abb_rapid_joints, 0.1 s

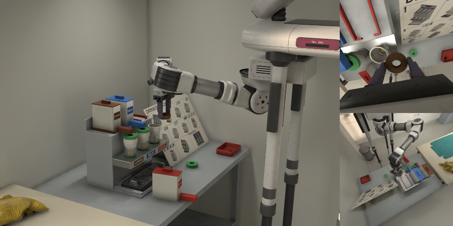R joints -49 105 88 113 75 86 117, 683 -69 276, -1 0 -100, -2 -100 0, 57. Torso joints 658. Base. Camera -329 1718 878, 46 -84 -28, -88 -48 0
MoveAbsJ [-48.9,105.3,87.7,112.8,74.8,86.4,117.3], vmax, fine, tool0;
g_MoveTo 56.9;
Set_torso [658.1];
Set_base [0.0,0.0,0.0];

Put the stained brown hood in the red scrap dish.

MoveAbsJ [-42.8,104.8,89.6,115.4,76.0,84.1,109.1], vmax, fine, tool0;
g_MoveTo 52.0;
